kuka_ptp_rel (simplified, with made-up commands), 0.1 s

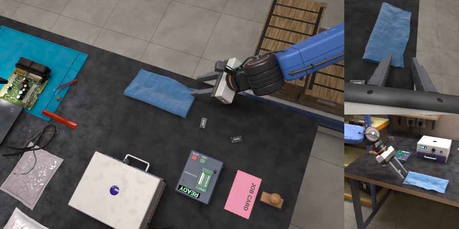R joints 140 27 75 -37 48 -122, -525 -570 832, -70 1 -72, 1 100 1, 48. Camera -346 -953 1694, -24 28 -93, 92 37 -13

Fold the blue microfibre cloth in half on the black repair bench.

GRIP(26.1)
